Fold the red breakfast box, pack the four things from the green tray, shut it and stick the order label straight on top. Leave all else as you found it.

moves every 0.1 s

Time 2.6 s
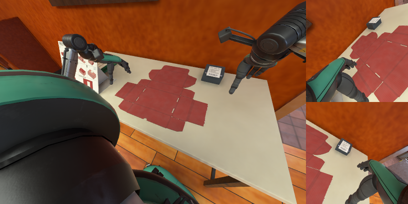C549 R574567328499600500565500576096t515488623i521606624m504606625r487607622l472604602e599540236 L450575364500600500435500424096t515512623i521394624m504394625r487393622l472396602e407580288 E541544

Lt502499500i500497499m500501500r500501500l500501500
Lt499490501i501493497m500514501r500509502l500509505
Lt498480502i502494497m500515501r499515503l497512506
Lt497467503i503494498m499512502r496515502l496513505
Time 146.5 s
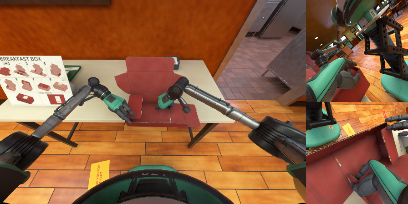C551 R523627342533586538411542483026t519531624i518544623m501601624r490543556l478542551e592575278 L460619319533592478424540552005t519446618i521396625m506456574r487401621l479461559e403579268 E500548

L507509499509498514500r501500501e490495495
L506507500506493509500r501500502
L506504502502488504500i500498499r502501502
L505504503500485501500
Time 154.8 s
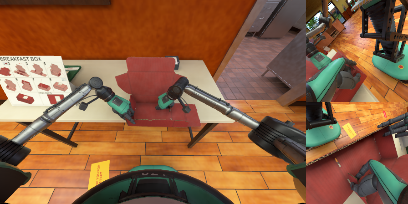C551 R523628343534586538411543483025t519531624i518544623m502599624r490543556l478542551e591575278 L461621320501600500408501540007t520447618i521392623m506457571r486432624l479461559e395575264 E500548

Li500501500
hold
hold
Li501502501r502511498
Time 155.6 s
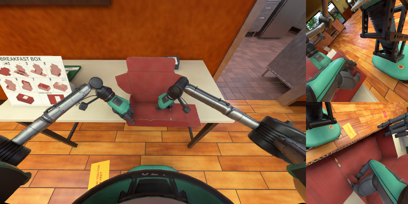C551 R523628343534586538411543483025t519531624i518544623m502599624r490543556l478542551e591575278 L461621320501600500408501540005t520447618i521395625m506457571r487437623l479461559e395575264 E500548

Li499496499
Li500496498
hold
Li501501501
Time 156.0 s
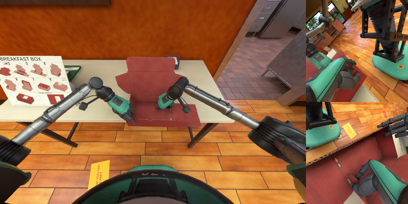C551 R523628343534586538411543483025t519531624i518544623m502599624r490543556l478542551e591575278 L461621320501600500408501540007t520447618i521392623m506457571r486437623l479461559e395575264 E500548

Li500505502
hold
Li500501501
Lr501505498
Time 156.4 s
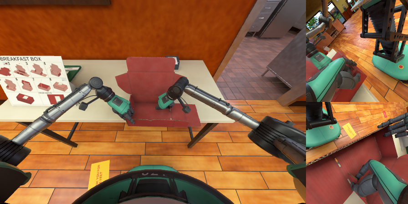C551 R523628343534586538411543483025t519531624i518544623m502599624r490543556l478542551e591575278 L461621320501600500408501540006t520447618i521395624m506457571r486437623l479461559e395575264 E500548

Li500498500r502513495
Li500498499
Li500497499
Li500499500r502509496
hold
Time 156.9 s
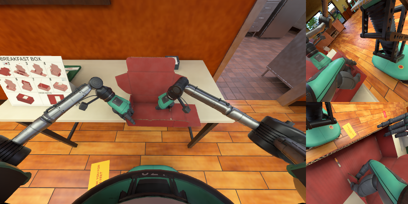C551 R523628343534586538411543483025t519531624i518544623m502599624r490543556l478542551e591575278 L461621320501600500408501540007t520447618i521393624m506457571r487440623l479461559e395575264 E500548

hold
hold
hold
hold
Lr501513494
hold
hold
Lr502512495
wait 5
L501508502
L501511503
L501513503
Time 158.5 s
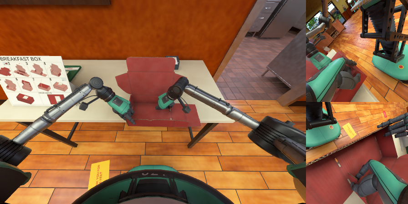C551 R523628343534586538411543483025t519531624i518544623m502599624r490543556l478542551e591575278 L461621320502600500408501540007t520448618i521394624m506457571r487441622l479461559e396575264 E500548

L501514503500499502500
hold
L500513503
hold
hold
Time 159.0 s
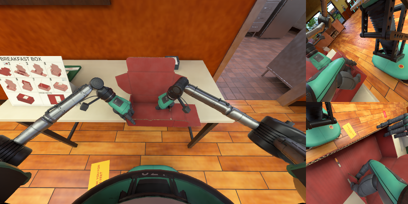C551 R523628343534586538411543483025t519531624i518544623m502599624r490543556l478542551e591575279 L461622321501600501409501540008t520449619i521394624m506457570r487442622l479461559e396576264 E500548

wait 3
L500514504
L500515504
L500516504
hold
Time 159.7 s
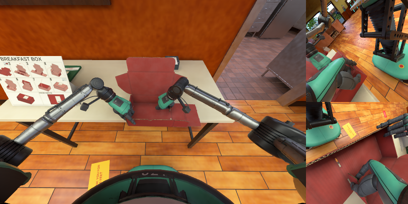C551 R523628343534586538411543483025t519531624i518544623m501599624r490543556l478542551e591575279 L461622321502600501409501541009t520449619i521394624m506457569r487442622l479461559e396576265 E500548

hold
hold
hold
hold
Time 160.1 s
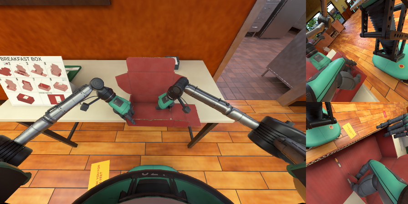C551 R523628343534586538411543483025t519531624i518544623m501599624r490543556l478542551e591575279 L461622321502600501409501541009t520449619i521394624m506457569r487442622l479461559e396576265 E500548

hold
hold
hold
hold
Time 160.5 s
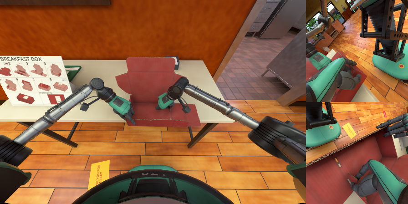C551 R523628343534586538411543483025t519531624i518544623m501599624r490543556l478542551e591575279 L461622321502600501409501541009t520449619i521394624m506457569r487442622l479461559e396576265 E500548

Lr500493500
Lr501494499
Lr502493499
Li500501500r501492500
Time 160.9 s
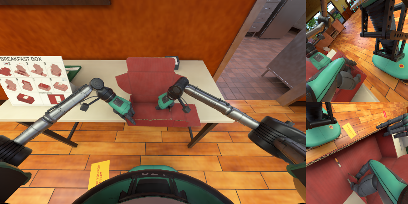C551 R523628343534586538411543483025t519531624i518544623m501599624r490543556l478542551e591575279 L461622321502600502409501540009t520449619i521394624m506456570r489436621l479461559e396576264 E500548

Lr499495501
Li499501501r498498501
Li500502501
hold
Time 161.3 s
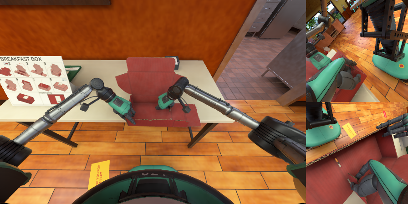C551 R523628343534586538411543483025t519531624i518544623m501599624r490543556l478542551e591575279 L461622321502600502408501540008t520449619i521395624m506456570r487433622l479461559e396576264 E500548

Li500501500r500501500
Li499498500
Li499497499
Li498496498
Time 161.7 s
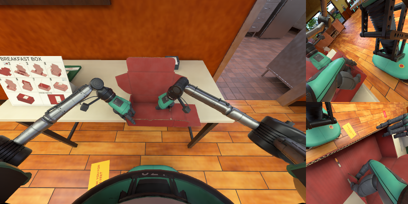C551 R523628343534586538411543483025t519531624i518544623m501599624r490543556l478542551e591575279 L461622321502600502408501540009t520449619i521393624m506456570r487433622l479461559e396576264 E500548

L500513504
L499509503i500501500
L499505502i501501501
L498500501
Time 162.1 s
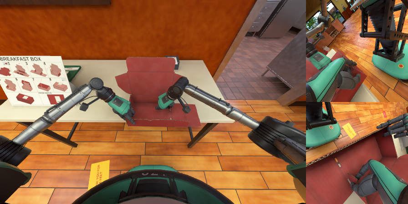C551 R523627342534586538411542483025t519531624i518544623m502599624r490543556l478542551e591575278 L461621320501600501408500540008t519448619i521395624m506457572r487433622l479461559e395575264 E500548

L498493501
L499483501
L501475502
L505477507499494500500
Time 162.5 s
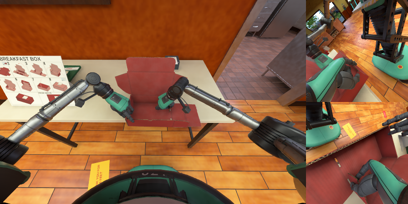C551 R523627342534586538411542483025t520531624i518544623m502598624r490543556l478542551e591575278 L461614320500600501408500539005t517446618i521394624m506456574r487433622l479461559e395574264 E500548

L508484515499488500500
L510490520500485500500
L511493522500483500500r500499500
L511494522500482500500
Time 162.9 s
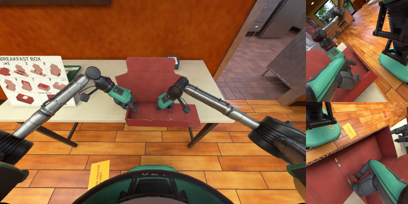C551 R523628342534586538411542483025t520531624i518544623m502598624r490543556l478542551e591575278 L465609328500600500401500517003t517444617i521394624m506456574r487433622l479461559e396574267 E500548

L511493522500482500500
L511493522500483500500
L511494521500484500500
L507496514500489500500r501500500
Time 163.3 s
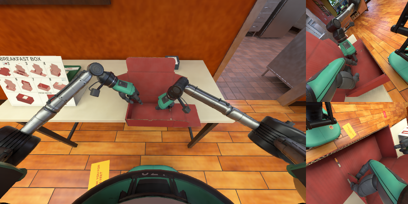C551 R523628342534586538411542483025t520531624i518544623m502598624r490543556l478542551e591575278 L469606336500600500400500493003t517444617i521394624m506456574r487432622l479461559e399574270 E500548

hold
hold
hold
hold
hold
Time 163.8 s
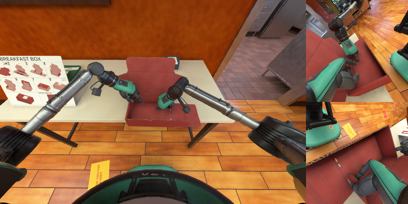C551 R523628342534586538411542483025t520531624i518544623m502598624r490543556l478542551e591575278 L469606337500600500400500492003t517444617i521394624m506456574r488432622l479461559e400574271 E500548

Lt498538508i494521502r502527474
L500501501t499550508i494515502r502527448
Lt499551506i495506500r502520452
Lt500537500i499491499
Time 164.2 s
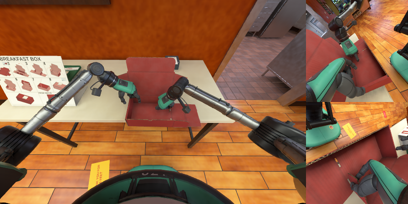C551 R523628342534586538411542483025t520531624i518544623m502598624r490543556l478542551e591575278 L469606337500600500400500492046t515493626i515407626m506456574r490460573l479461559e400574270 E500548

Lt500522499i500489499r500501493
Lt500512498r500500498
Lt500507498i500494498r500500498
Lr500500498
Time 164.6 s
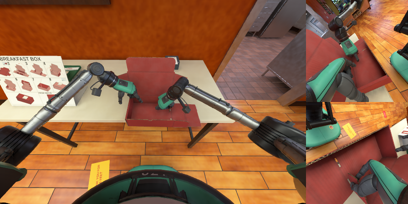C551 R523628342534586538411542483025t520531624i518544623m502598624r490543556l478542551e591575278 L469606337500600500400500492068t515510623i516398625m506456574r490460569l479461559e400574270 E500548

Lr500500498
Lr500500498
Lr500500498
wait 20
R502505500499500498500t499519493i502487493m502504500 L508502502t500491501i500503500
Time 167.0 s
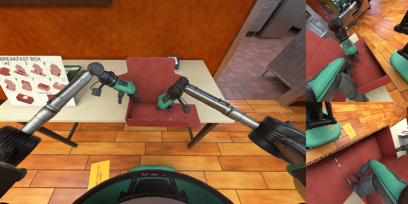C551 R523628342534586538411542483025t520531624i518544623m502598624r490543556l478542551e591575278 L469606337500600500400500492069t515512623i516399625m506456574r490460566l479461559e400574270 E500548

R501500500499500499500t500505499i501497499m500502500 L516503502t500490501i500504500
R501499501499500499500t500499500i500501500m500499500 L520502502t500491501
Rt500499500i500501500 L520501501t500496501
Rt499498500i499502500m500498500 L519502500
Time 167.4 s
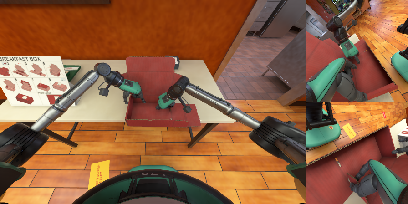C552 R524627342533587538411542482028t521528624i518544623m502598624r490543556l478542551e591575277 L477607337500600500400500492055t515502624i516407627m506456574r490460566l479461559e404576273 E500548

Rt499499500i499507502 L518506500t500499500
Rt497494500i498517501m502470490r500498504l500499503 L512523500t500495500
R500498499t495486500i497529501m503454475r500499503 L506542500t500484501i500507501m500500497r500499498l500500498
R499489498t494478499i497530499m503453462r500498507l501498506 L501553500t500501500i500496498m500500499r500499500l501500500
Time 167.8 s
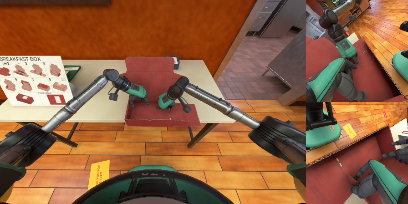C552 R524627342534586537411542482027t518522624i517558625m504570615r490542558l478541553e591575277 L482617337500600500400500492049t515496625i516408628m506456574r490460566l479461559e408579273 E500548

R500477497t495473498i499526500m502474467r500500504l500499504 L498551500m500500501l500500501
R502467495t498479499i500520501r500500504l500500502 L498537500i499490497m500500502r500500501
R505463493500501500500t500486500i500517501m501496491r500500502l500500502 L499521500
R506467492498505502500t501489500i499517501m500499496r500500502 L500512500
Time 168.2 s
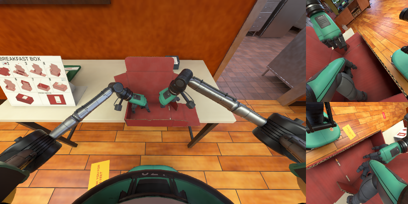C552 R524615340534586538411542482056t514495623i515588626m506544582r490542563l478540557e594571278 L481632337500600500400500492054t515501625i515407627m506456574r490459566l478461560e410583270 E500548

R508475494496510504500i500516499m500499494 L499512499
R508485496495514505500i500512498m500500494r500499501l500500502 L498512499t500487501i500503501m500500499r500500499l501500499
R507493499494516506500r500499501 Lt501473500i501517501m500500497r500500497l501500497
R507497500493517507500 Lt502461497i502530500
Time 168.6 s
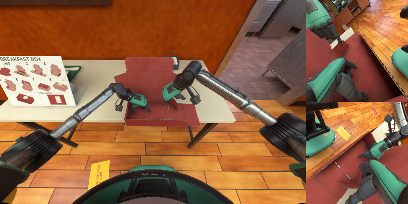C551 R527607338533591526406535496071t515488623i515605624m506544575r490541565l478539559e597570278 L481633338499600501400499492055t516501624i515407627m506456573r490459565l479461559e410583271 E500548

R507498501493518508500r500499501 Lt501461497i502531500m500500497r500500497
R508498500493518507500l501500500 Li502529498m500500497r500500497l501500498
R508497500493518507500r500500501 Lt500494499i502518496m500500497l501499498
R507497499493517507500 Lt498532502i500487496m500501503r500500502l500500502
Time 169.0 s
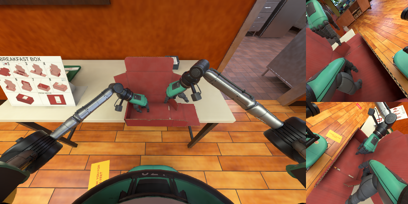C551 R530606336527596509405525518072t515488623i515605624m506544575r490540566l479540560e599571274 L482632338503600501400503492011t516465622i515421628m506456569r490460562l479460556e410583270 E500548

R506497499493517507500 Lt499536502i501480495r500499503l500500504
R504498500496511504500 Lt499534501i501478496m500500505
Lt499538501i500490499m500499502r500500502l500500502
Lt499540498i500501501
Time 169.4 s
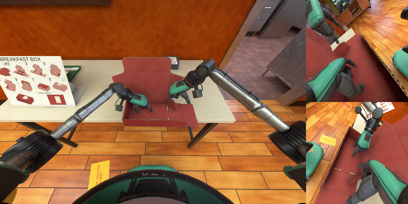C551 R532605335521598499407521532072t515488623i515605624m506544575r490540566l479540560e601571272 L482632338501600501400501492036t516480624i516400623m506457574r490459565l479461559e410583271 E500548

R498500501499500500500 Lt499539496
Lt499536494i500504502
R499500502500500500500 Lt501524494i500502501
Lt500496501
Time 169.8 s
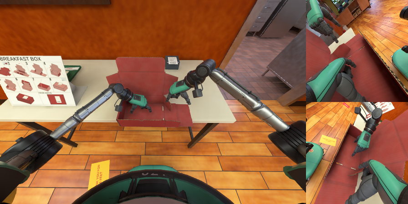C552 R533605335521598499407521532072t515488623i515605624m506544575r490540566l479540560e602571272 L482633338501600501400501492077t515521620i515400624m506456574r490459566l479461560e411583270 E500548

Lt500484504i500507501
L501500501500500500500t499479504i500509501
Lt499478504i499511502
Lt500479502
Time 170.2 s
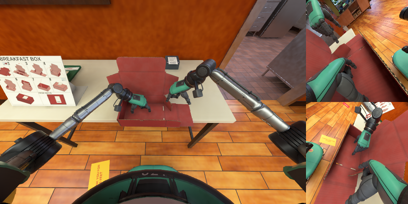C552 R533605335521598499407521532072t515488623i515605624m506544575r490540566l479540560e601571272 L481633338502600501400502492062t516509623i515407625m506456574r490459566l479461560e410583270 E500548

Lt499482501i500499500
Lt499482501
Lt499484501
Li500498500
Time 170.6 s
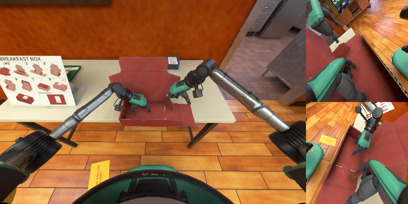C552 R533605335521598499407521532072t515488623i515605624m506544575r490540566l479540560e601571272 L481632338501600501400501492053t515499624i515407625m506456574r490459566l479461560e410583270 E500548

Li500499500
R501500500499503501500 L501507499t501490501
R502499499498506503500 L501510498499500499500t501491501
R504499499497508504500 L500513497t501492502
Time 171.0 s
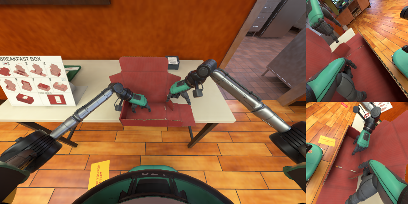C551 R533605335520598497408519535072t515488623i515605624m506544575r490540566l479540560e602571271 L482632338500600501400500492052t514498624i515406625m506456574r490459566l479461560e411583271 E500548

R504500499497508504500 L500515497
R502500501498506502500 L499515497t502492502
R500501502
hold
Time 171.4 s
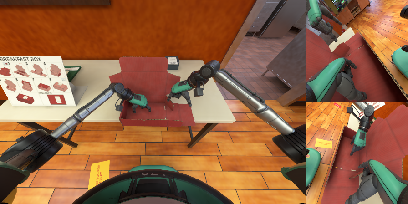C551 R534605335516599493411517542072t515488623i515605624m506544575r490540566l479540560e603571270 L482633338499600501400499492053t513499625i515406625m506456574r490459566l479461560e410583271 E500548

Lt503492501
Lt503493501
Lt504493501
R499501502
R498501502 Lt504494501
hold
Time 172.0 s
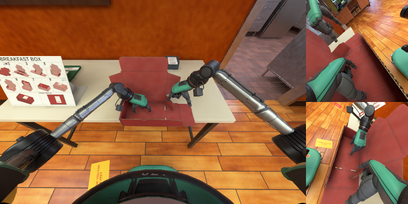C551 R533605335516598493411517542072t515488623i515605624m506544575r490540566l479540560e603571270 L482632338499600501400499492053t514499625i515406625m506456574r490459566l479461560e411583271 E500548

hold
Lt505495500i501499500
hold
Rt500512501i507507497m499499493r500498494l500499496
Rt499521503i508506498 Lt505495501
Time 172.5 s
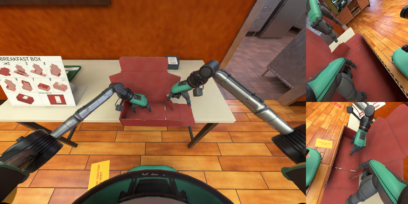C551 R533605335516598493411517542066t515494624i518607623m506543571r490539564l479539558e603571270 L482632338499600501400499492053t514499624i515406625m506456574r490459566l479461560e411583271 E500548

Rt498533503m500498493l500499496 Li500499500
Rt499533500i504506498m500497495r500499496 Lt505496501
Rt502535494m500498496l501499499
Rt505534490i501506497
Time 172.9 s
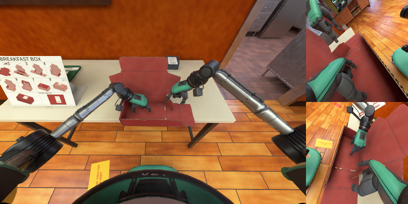C551 R533605335516598493411517542027t515534623i524613621m505541565r490538559l479538555e603571270 L482632338499600501400499492053t514500624i515406626m506456574r490459566l479461560e411583271 E500548

Rt506532487i500506497 Lt506496501
Rt506529483i500506497 Lt506497501
Rt506526479i500506496
Rt506522478i501505496
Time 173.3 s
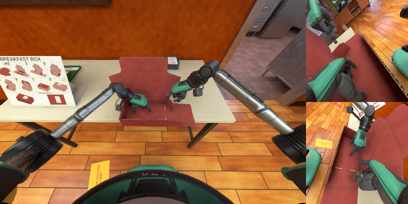C551 R533605335516598493411517542000t522568604i524619618m505541564r490538559l479538554e603571270 L482632338499600501400499492053t514500624i515406626m506456574r490459566l479461560e411583271 E500548

Rt505519480i501505497
Lt506497501
Ri500506496 Li499498499
Ri499505496
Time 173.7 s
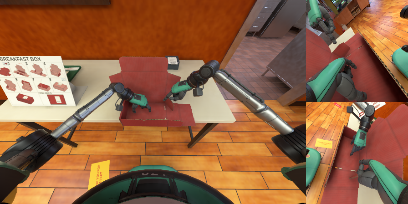C551 R533605335516598493411517542000t526583588i525623615m505541564r490538559l479538554e603571270 L482632338499600501400499492054t514500624i515406625m506456574r490459566l479461560e411583271 E500548

Ri500505496 Lt507498501i500497499
hold
Li500499500
Ri501505496 Li500500501
Ri501505496 L496515496i500501501
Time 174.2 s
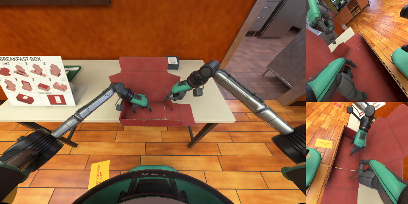C551 R533605335516598493411517542000t526584588i524625614m505541564r490538559l479538554e602571270 L482633338498600501400499492055t515501625i515404625m506456574r490459566l479461560e411583271 E500548

Ri501505496
Ri501505496 Li500502500
hold
Ri500505496
Ri500505496
Ri500505496 Li500503501
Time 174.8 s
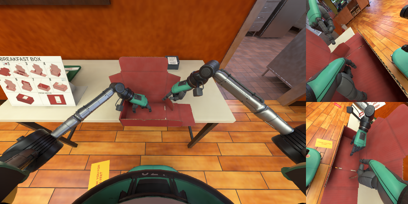C551 R533605335516598493411517542000t526584588i525628612m505541564r490538559l479538554e602571270 L482633338499600501400499492055t515501625i515404625m506456574r490459566l479461560e411583271 E500548

Ri501505496
Ri501505496
Ri501505496 Lt508497500
Ri500505496 Li501503500
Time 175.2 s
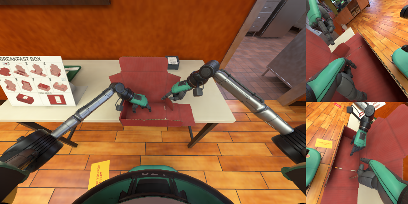C551 R533605335516598493411517542000t526584588i526634608m505541564r490538559l479538554e602571270 L482633338499600501400499492055t515501624i515405626m506456574r490459566l479461560e411583271 E500548

Ri500505496
Ri500505496 Lt508497501i501504500
Ri501504495
Ri501504495
Ri501504495 Li500504501
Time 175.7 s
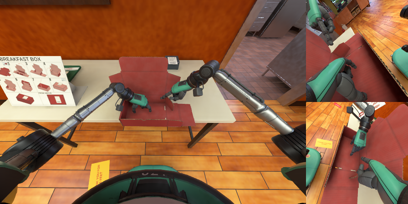C551 R533605335516598493411517542000t526584588i526638603m505541564r490538559l479538554e602571270 L482633338499600501400499492055t515501624i515405625m506456574r490459566l479461560e411583271 E500548

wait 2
Ri500504495
Ri500504495
hold
R507503503499502499500i500504495
R523510504498506497500
R538516505497509496500i501504495
